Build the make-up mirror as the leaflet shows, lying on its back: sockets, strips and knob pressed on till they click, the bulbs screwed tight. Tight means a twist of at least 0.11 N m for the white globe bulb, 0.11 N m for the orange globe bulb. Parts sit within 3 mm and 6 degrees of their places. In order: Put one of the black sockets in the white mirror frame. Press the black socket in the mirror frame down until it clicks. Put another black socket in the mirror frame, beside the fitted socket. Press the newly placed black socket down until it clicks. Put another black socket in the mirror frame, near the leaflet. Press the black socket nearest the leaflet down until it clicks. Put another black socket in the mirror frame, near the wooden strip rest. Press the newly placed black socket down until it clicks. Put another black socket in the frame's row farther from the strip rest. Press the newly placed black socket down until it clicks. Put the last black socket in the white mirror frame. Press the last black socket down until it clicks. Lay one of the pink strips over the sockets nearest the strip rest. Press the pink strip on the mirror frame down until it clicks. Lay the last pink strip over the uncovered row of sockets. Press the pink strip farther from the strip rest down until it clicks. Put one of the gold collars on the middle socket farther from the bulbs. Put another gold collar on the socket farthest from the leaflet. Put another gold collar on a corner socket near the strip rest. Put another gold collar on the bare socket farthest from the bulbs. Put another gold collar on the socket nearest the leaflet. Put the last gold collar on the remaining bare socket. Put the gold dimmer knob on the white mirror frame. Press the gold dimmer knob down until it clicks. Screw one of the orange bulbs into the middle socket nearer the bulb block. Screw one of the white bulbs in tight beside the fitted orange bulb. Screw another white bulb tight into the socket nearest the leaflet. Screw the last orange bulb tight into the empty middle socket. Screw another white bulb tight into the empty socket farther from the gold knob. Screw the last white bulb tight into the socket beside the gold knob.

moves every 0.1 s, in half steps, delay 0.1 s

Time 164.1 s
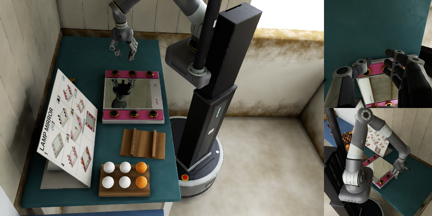C547 R474743573511599499599489493035t500470676i530528678m500528678r470528678e518608518

B500500473
R499500497 B500500482
B500500492
B494500498
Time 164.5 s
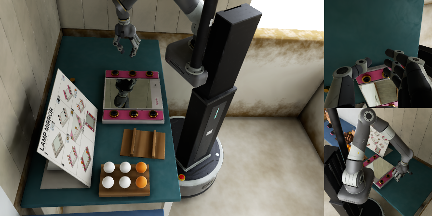C547 R477743580511599498598489485035t500470676i530528678m500528678r470528678e516608524

B482500500
B468500501
B455500502
B447500501
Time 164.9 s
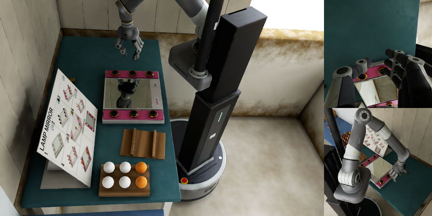C547 R483743573512599498598488485035t500470676i530528678m500528678r470528678e520609518

B443500501
B444500501
B450500500
B458500500
